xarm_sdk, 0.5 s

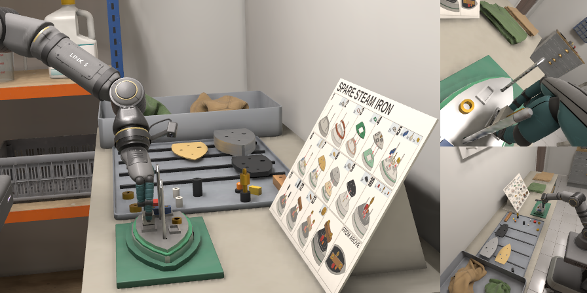R 484 -315 71, 3 -2 -100, 0 -100 2, 15, tips 13 20 104, 13 57 106, 5 38 53. Base. Camera 454 -1470 467, 14 96 -24, 99 -15 -4
arm.set_servo_cartesian([484.0, -314.7, 71.4, 178.7, -1.9, 0.1])
arm.set_gripper_position(157)
arm.move_thumb(12.9, 20.0, 104.3)
arm.move_index(13.2, 57.4, 105.5)
arm.move_middle(5.4, 37.7, 52.8)
base.move(0.0, 0.0, 0.0)

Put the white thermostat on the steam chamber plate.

arm.set_servo_cartesian([483.9, -314.5, 60.4, 178.3, -1.8, 0.2])
arm.set_gripper_position(4)
arm.move_thumb(13.9, 33.4, 101.2)
arm.move_index(14.0, 45.0, 101.6)
arm.move_middle(5.4, 37.7, 52.7)
base.move(0.1, 0.0, 0.0)
